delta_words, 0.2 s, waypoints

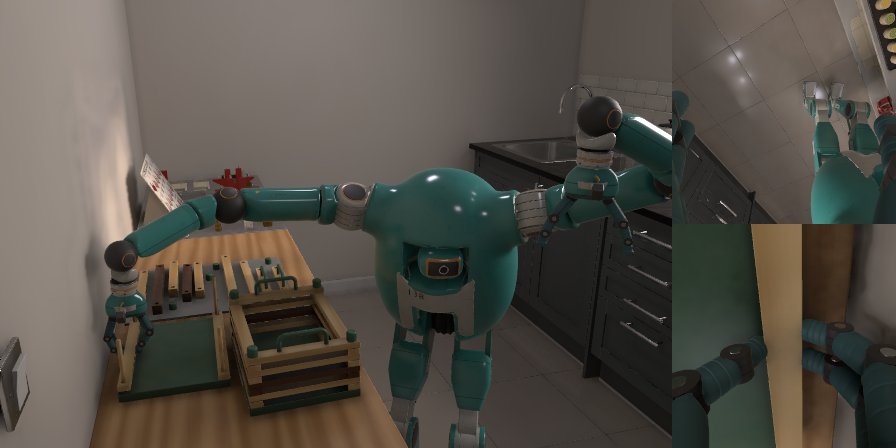R -506 708 1254, -4 100 0, -97 -4 -23, 19, tips 0 -19 145, 12 18 146, -12 18 146. L 458 383 1043, 0 100 0, -95 0 31, 126, tips 0 75 145, 12 -74 147, -12 -74 147. Base. Camera 1552, -1 31 95, 100 2 0

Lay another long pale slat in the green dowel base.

R down 7 tipaway 0 close 15t500529485i500476489m500476489 L up 1 tipaway 0 B500500500
